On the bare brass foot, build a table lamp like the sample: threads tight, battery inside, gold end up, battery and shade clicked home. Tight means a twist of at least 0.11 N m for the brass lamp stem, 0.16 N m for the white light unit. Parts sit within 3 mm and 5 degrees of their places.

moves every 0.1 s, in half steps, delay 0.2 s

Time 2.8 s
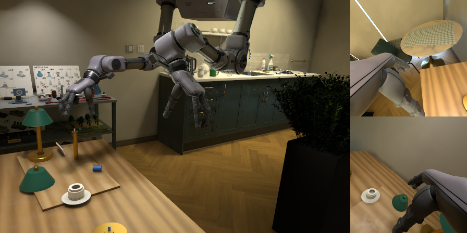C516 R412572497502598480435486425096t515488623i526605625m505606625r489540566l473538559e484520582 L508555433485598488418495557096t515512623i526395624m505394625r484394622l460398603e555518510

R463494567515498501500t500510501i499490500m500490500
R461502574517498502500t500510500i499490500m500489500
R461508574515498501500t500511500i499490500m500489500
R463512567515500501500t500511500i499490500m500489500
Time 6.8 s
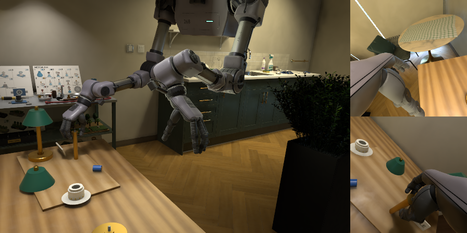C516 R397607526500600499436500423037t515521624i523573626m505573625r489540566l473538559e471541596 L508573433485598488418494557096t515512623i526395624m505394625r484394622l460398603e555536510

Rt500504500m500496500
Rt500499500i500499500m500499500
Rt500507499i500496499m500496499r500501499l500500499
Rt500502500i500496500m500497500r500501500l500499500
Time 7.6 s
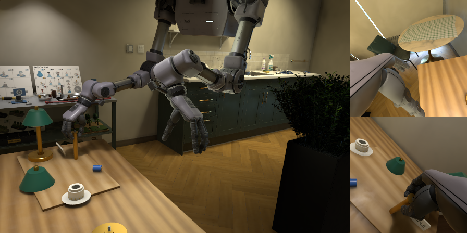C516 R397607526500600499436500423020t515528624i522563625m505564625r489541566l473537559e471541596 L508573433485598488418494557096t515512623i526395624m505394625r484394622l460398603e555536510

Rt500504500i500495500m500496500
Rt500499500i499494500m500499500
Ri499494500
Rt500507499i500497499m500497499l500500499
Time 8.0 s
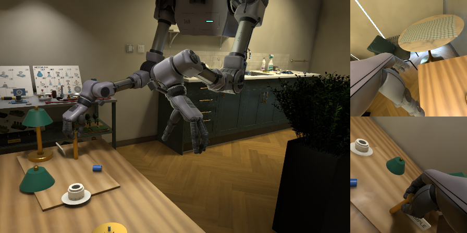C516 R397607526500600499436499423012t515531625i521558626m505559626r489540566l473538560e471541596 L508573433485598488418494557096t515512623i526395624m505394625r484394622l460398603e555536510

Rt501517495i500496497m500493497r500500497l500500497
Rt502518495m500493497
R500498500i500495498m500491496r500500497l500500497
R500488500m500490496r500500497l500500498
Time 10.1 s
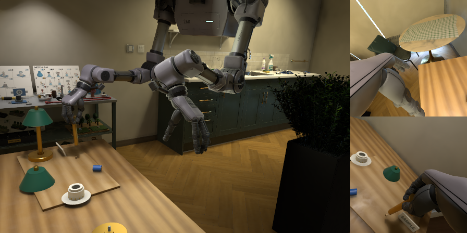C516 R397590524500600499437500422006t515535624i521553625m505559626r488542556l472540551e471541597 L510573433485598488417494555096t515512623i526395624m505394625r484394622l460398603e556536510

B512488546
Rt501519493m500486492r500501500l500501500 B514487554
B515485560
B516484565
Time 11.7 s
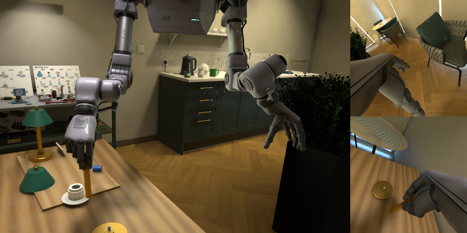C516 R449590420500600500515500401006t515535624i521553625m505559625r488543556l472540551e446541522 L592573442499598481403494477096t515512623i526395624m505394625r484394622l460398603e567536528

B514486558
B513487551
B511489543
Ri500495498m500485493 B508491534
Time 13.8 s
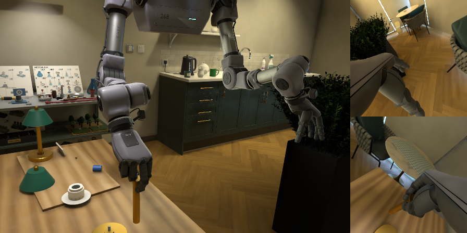C516 R480589400501600500572499431007t515535624i521553625m505559626r488543556l472540551e439540494 L616573460504598481414494450096t515512623i526395624m505394625r484394622l460398603e566536535

R464504512499426496500
R464506512500428498500
R468508511500428498500
R468510511499428496500
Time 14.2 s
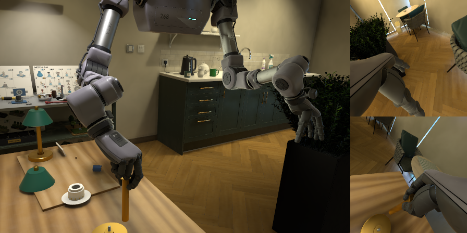C516 R473590403502600499596498472006t515535624i521553625m505559626r488543556l472540551e430536487 L616573460504598481414494450096t515512623i526395624m505394625r484394622l460398603e566536535

R468512511497428497500
R466514512498428498500
R470516511498432500500
R475514509498440500500
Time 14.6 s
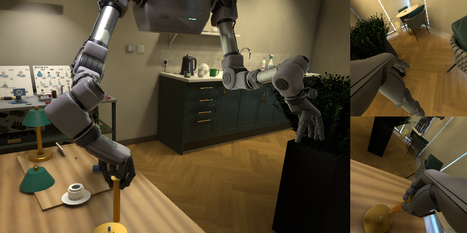C516 R466593405504600499597496524006t515535624i521553625m505559626r488543556l472540551e429530476 L616573460505598481414495450096t515512623i526395624m505394625r484394622l460398603e566536535

R483510508500456500500
R489508504500470500500
R494504501500484500500
R498500500
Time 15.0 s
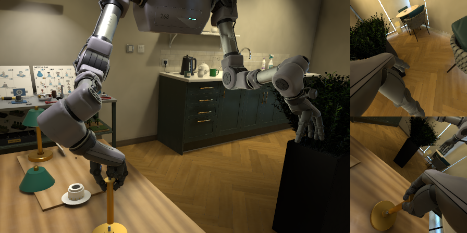C516 R461595407506600499580496559006t515535624i521553625m505559626r488543556l472540551e435526467 L616573460505598481414495449096t515512623i526395624m505394625r484394622l460398603e566536535

hold
hold
R500508500502500502500
R498516502503500503500
R500514502
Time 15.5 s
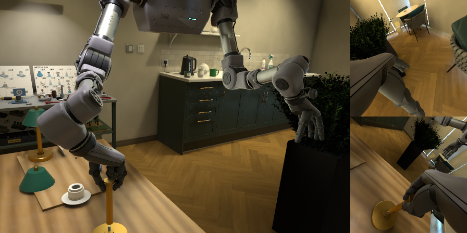C516 R461596408506600499578496563006t515535624i521553625m505559626r488543556l472540551e437526466 L616573460505598481414494450096t515512623i526395624m505394625r484394622l460398603e566536535

R500512500t500519493i500496498m500484491
R500512498
R500510498
R500510500
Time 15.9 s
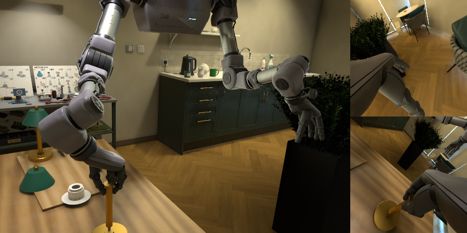C516 R461599408504600501578496563007t515535624i521553625m505559625r488543556l472540551e440524464 L616573460505598482414495449096t515512623i526395624m505394625r484394622l460398603e566536535

R500510500500502500500
R502506500500518500500
R502502500500536500500
R502502502498560500500
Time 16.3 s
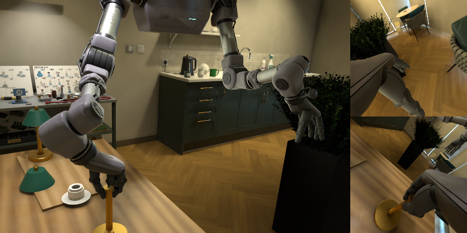C516 R461601408504600501578496562007t515534624i521553624m505559625r488543556l472540551e441524463 L616573460505598481414495450096t515512623i526395624m505394625r484394622l460398603e566536535

R504502501498582500500
R504502501500596498500
R504502499500604498500
R504502499498604498500
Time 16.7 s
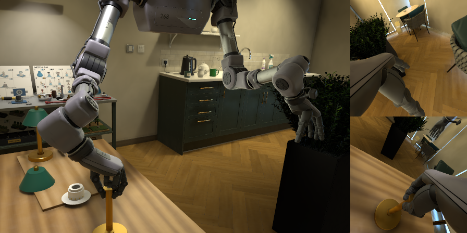C516 R461602408503600499599497517007t515535624i521553624m505559625r488543556l472540551e425532480 L616573461504598482414494450096t515512623i526395624m505394625r484394622l460398603e567536535

R504502499498602498500
R503502497498598498500
R503502497498592500500
R502502498498592500500
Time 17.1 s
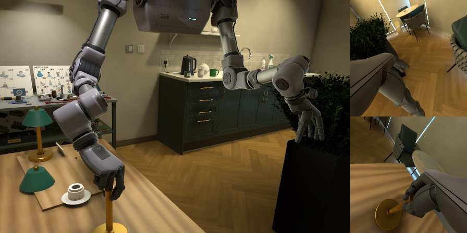C516 R462602408502600497583497445007t515535624i521553624m505559625r488543556l472540551e422538499 L616573461504598482414494449096t515512623i526395624m505394625r484394622l460398603e567536535

R501502496498592500500t501519493i500497499m500483491
R501502496498590502500
R499502496498594502500
R499502496498598502500
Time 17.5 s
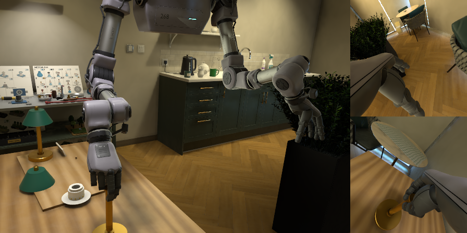C516 R463602407500600497530497405007t515535624i521553624m505559625r488543556l472540551e436542509 L616573460505598481414495449096t515512623i526395624m505394625r484394622l460398603e566536535

R497502497498600502500
R497502497498604502500
R495502497500604502500
R495502497500606502500
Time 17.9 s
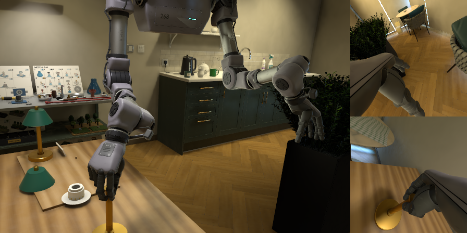C516 R463602406497600498460497409007t515535624i521554624m505559625r488543556l472540551e452543506 L616573460505598481414495449096t515512623i526395624m505394625r484394622l460398603e566536535

R496502499500602502500
R494502499500604502500
R494502499502604502500
R494502501502602502500
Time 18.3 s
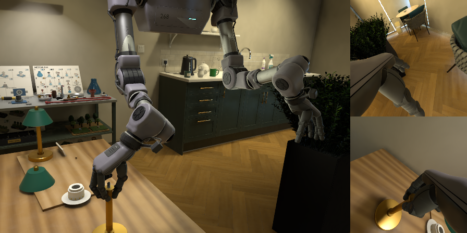C516 R462602405497600500407497463007t515535624i521553624m505559625r488543556l472540551e465537489 L616573460505598481414495450096t515512623i526395624m505394625r484394622l460398603e566536535

R495502503502600502500
R495500503502584502500
R497500503502560500500
R498500502502534500500
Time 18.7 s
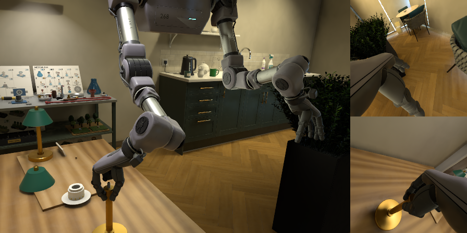C516 R461602405497600503404496528007t514535624i521553624m505559625r488543556l472540551e470527472 L616573460505598481414495450096t515512623i526395624m505394625r484394622l460398603e566536535

hold
hold
hold
R500502502t501510497i500499500m500491496
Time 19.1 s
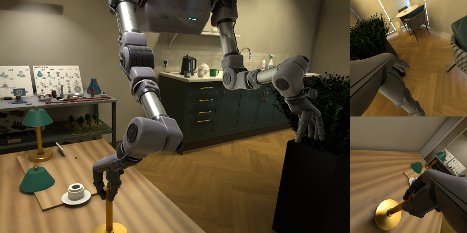C516 R461602405498600504416496554007t514535624i521553624m505559625r488543556l472540551e472519461 L616573460505598481414494450096t515512623i526395624m505394625r484394622l460398603e566536535

Rt500501500i500499500m500499500
R500500502t500499500i500501500m500501500
hold
Rt500500499i500502500m500501500
Rt500499500m500501500
Rt500496500i501506500m500505500
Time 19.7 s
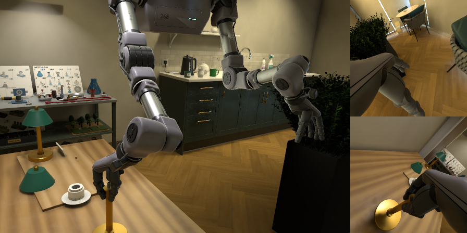C516 R461602405498600504416496554011t515532624i521555625m505561626r488543556l472540551e472519461 L616573460505598481414494450096t515512623i526395624m505394625r484394622l460398603e566536535

Rt500494500i501511500r500498504l500498504
Ri501510500m500503500r500497506l501497506
R500500500t500499500i500505501r500497507
Rr500499505l500499504
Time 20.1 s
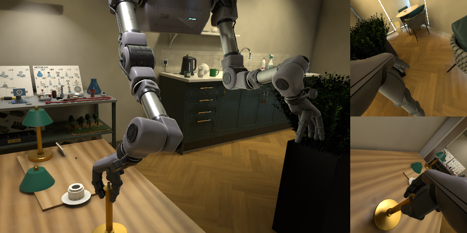C516 R461602406498600504416496554021t515528624i522563625m505566626r488542558l473539553e472519462 L616573460505598481414495450096t515512623i526395624m505394625r484394622l460398603e566536535

Rr500500504
Rt500501500l500500502
hold
R500500500500488498500
R502500500500466498500
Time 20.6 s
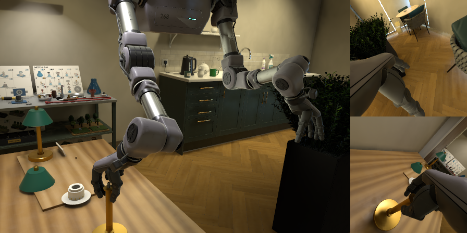C516 R461602406498600504416496554023t515528624i522565626m505566626r489540565l473537559e472519462 L616573460505598481414494450096t515512623i526395624m505394625r484394622l460398603e566536535

R500502502500440498500
R502502502499416496500
R500500502499404496500
R500500502499400496500
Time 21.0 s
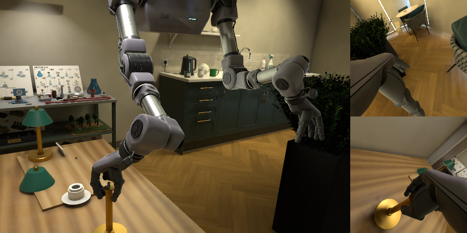C516 R461602405499600504403498523022t515528624i522565626m505566626r489540566l473537559e468530476 L616573460505598482414494450096t515512623i526395624m505394625r484394622l460398603e566536535

R502500502497400497500
R502500502497398497500
R500500502497400497500
R500500502497400497500
